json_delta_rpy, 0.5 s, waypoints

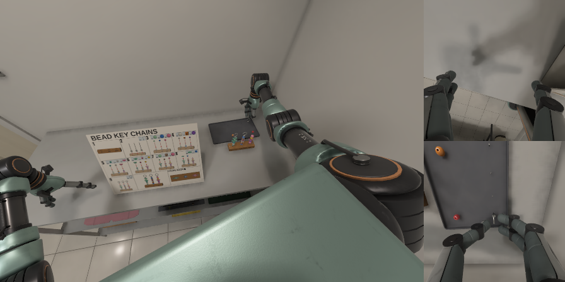R 592 -524 862, 0 0 -100, 97 -25 0, 12, tips 0 -15 146, 12 14 147, -12 14 146. L 523 420 875, 0 0 -100, 0 -100 0, 126, tips 0 75 145, 12 -74 147, -12 -74 147. Base. Camera 120 -32 1486, 52 -26 -81, -44 -90 0

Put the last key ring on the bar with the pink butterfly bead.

{"right": {"position": {"x": 1.0, "y": -2.3, "z": -31.9}, "thumb": {"thumb_x": 0.0, "thumb_y": 0.4, "thumb_z": -0.1}, "index": {"index_x": 0.0, "index_y": 0.3, "index_z": 0.1}, "middle": {"middle_x": 0.0, "middle_y": 0.1, "middle_z": 0.0}}, "left": {"position": {"x": -0.1, "y": -0.3, "z": 0.2}}, "base": {"forward": 0.0, "left": -0.2, "turn_left": 0.0}}
